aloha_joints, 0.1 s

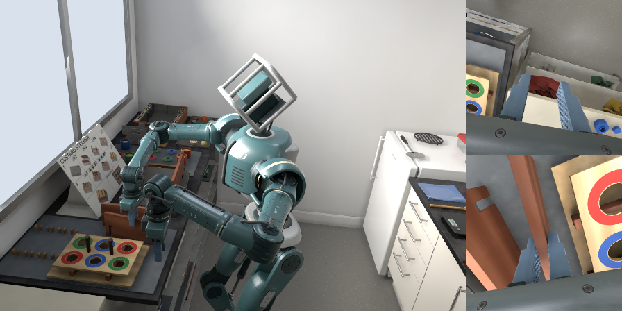R joints 83 32 -96 94 -96 81 -84, 475 -121 900, 0 0 -100, 54 84 0, 12. L joints 97 59 -80 101 97 -105 21, 448 302 1087, 0 0 -100, 37 93 0, 34. Torso joints 416. Base. Camera 598 1193 1838, -33 -84 -44, -94 34 6
[1.694, 1.035, -1.402, 1.765, 1.691, -1.829, 0.372, 0.31, 1.450, 0.554, -1.671, 1.634, -1.684, 1.415, -1.475, 0.11, 0.416, 0.000, 0.000, 0.000]

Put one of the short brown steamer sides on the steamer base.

[1.694, 1.035, -1.401, 1.766, 1.691, -1.829, 0.372, 0.31, 1.482, 0.564, -1.652, 1.655, -1.656, 1.450, -1.469, 0.00, 0.416, 0.000, 0.000, 0.000]
